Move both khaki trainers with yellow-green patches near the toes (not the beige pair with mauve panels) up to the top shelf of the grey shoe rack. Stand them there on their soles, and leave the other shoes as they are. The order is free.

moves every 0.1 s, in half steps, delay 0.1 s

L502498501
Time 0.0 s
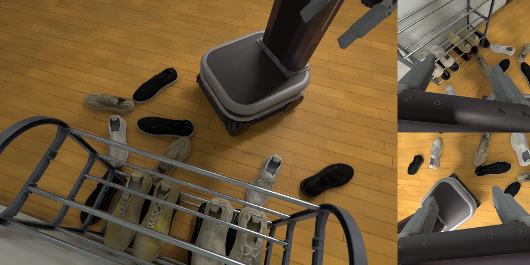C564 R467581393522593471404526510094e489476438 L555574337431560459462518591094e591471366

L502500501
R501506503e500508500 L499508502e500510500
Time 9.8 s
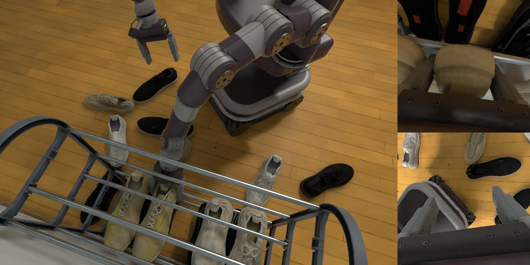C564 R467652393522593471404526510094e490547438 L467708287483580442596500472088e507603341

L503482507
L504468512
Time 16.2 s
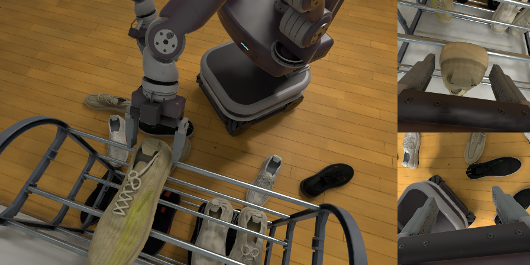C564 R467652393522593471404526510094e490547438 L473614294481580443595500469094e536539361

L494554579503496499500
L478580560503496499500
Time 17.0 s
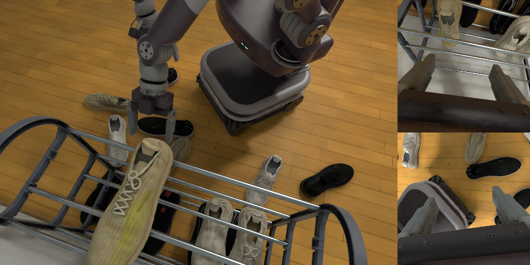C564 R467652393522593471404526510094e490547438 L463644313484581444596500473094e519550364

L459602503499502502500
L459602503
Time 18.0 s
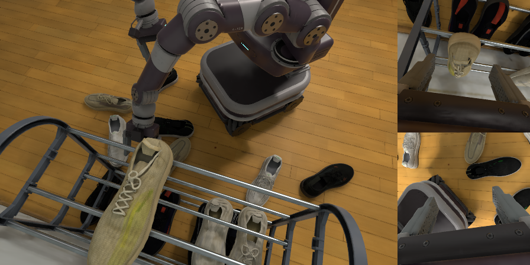C564 R467652393522593471404526510094e490546438 L447685314483580442596500471094e499585361

hold
hold
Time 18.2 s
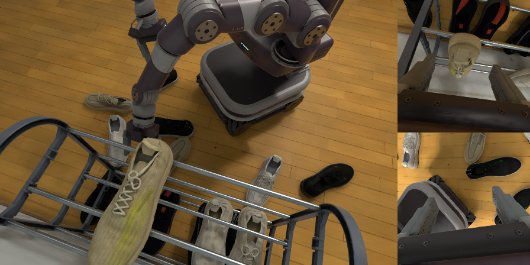C564 R467652393522593471404526510094e490547438 L447685314482580442596500471094e499585361

L497514483
L492532465
L490548452
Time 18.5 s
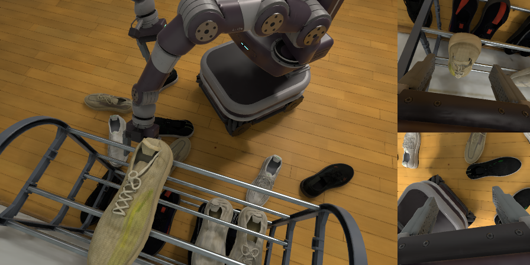C564 R467652393522593471404526510094e490547438 L447686313482580442596500471094e499587360

L488554448500500500500
L489552453
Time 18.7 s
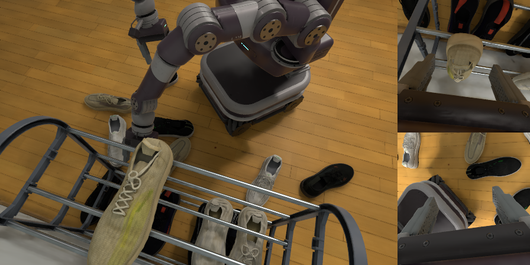C564 R467652393522593471404526510094e490547438 L446691308483580443596500471094e498593357

L490546462
L491540467
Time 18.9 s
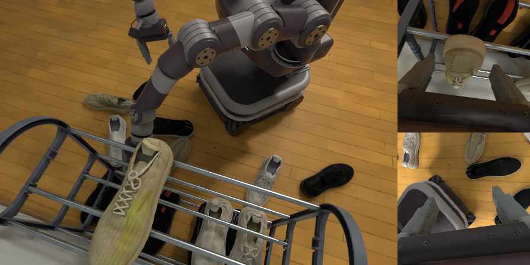C564 R467652393522593471404526510094e490547438 L444697303483580443596500471094e498600354

L492538470499500502500
L492536473
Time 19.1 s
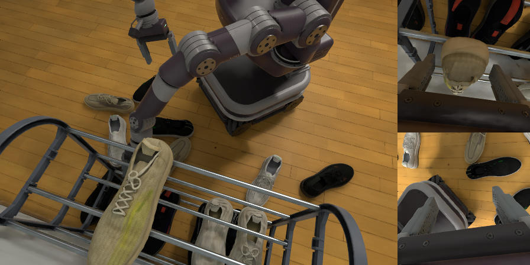C564 R467652393522593471404526510094e490546438 L443703298483580443596500471094e499609352

L492530477
L495516487
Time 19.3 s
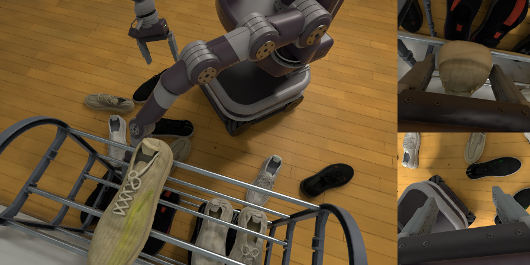C564 R467652393522593471404526510094e490546438 L443706296483580443596500471094e499612351

hold
L500498500
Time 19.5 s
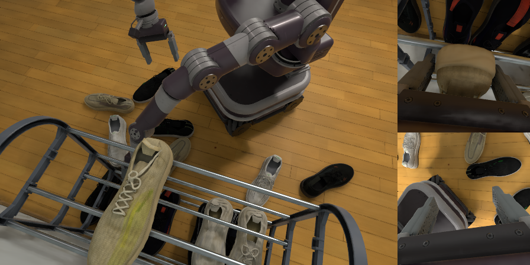C564 R467652393522593471404526510094e490547438 L442708295483580443596500471094e499617351

hold
L500498500500500500460
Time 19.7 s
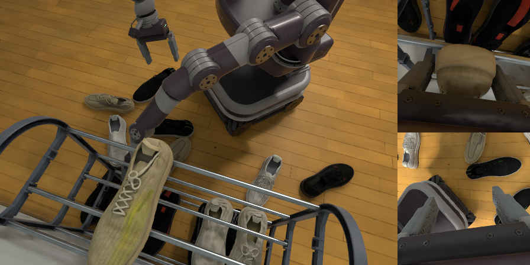C564 R467652393522593471404526510094e490547438 L442708295483580442596500471094e500617351

L500498500500500500460
L500498500500500500490
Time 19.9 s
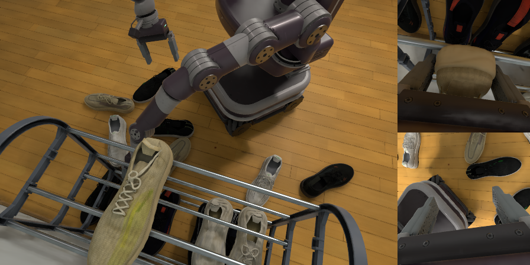C564 R467652393522593471404526510094e490547438 L442708295483580442596500471087e500617351

L500498500500500500490
L500498500500500500490
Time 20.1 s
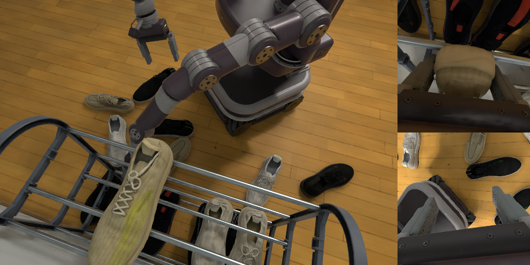C564 R467652393522593471404526510094e490547438 L442708295483580442596500471087e500617351

hold
L502494501
